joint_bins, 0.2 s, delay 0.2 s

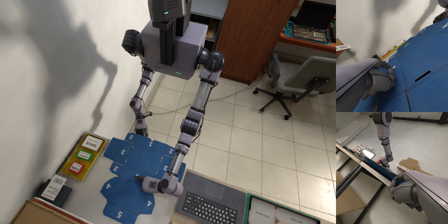R joints -33 -2 107 105 -33 -112, 329 -73 778, 64 38 -67, 58 34 74, 0, tips 32 78 94, 26 109 122, 5 40 64, -11 37 59, -27 36 55. L joints 44 -3 36 57 -77 -93, 598 57 805, 4 -36 -93, -12 92 -36, 0, tips 33 -78 94, 27 -113 120, 5 -40 64, -11 -37 59, -27 -36 55. Torso joints 488. Base. Camera 769 242 1921, -51 -18 -84, -35 94 1

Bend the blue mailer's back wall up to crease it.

127 118 149 89 119 166 0 128 128 128 128 128 128 128 128 128 128 128 128 128 128 128 128 128 128 128 128 128 0 128 128 128 128 128 128 128 128 128 128 128 128 128 128 128 128 128 128 128
